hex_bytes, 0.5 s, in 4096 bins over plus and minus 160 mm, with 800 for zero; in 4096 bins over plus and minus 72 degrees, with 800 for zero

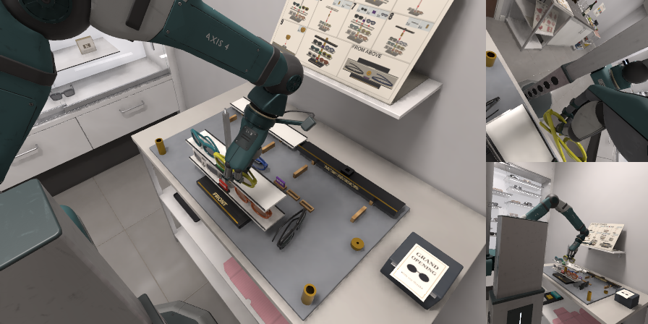R -21 475 428, -11 96 24, -64 12 -76, 3, tips 15 36 124, 21 54 125, 4 54 126. Base. Camera 712, -2 71 70, 100 3 0

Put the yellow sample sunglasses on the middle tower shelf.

9637098F37247E78A8FFF800800800800800800800800800800800800
